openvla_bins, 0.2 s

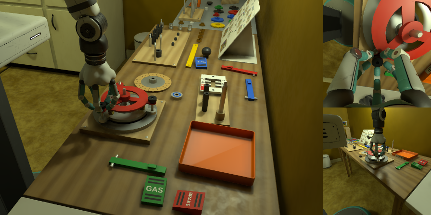R -192 -10 905, -3 83 56, 60 46 -65, 36, tips 0 -26 147, 24 -8 146, 15 21 146, -15 21 147, -24 -8 146. Camera 613, 2 -82 -56

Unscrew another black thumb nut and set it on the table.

128 128 128 126 195 174 57 128 128 128 128 128 128 128 128 128 128 128 128 128 128 128
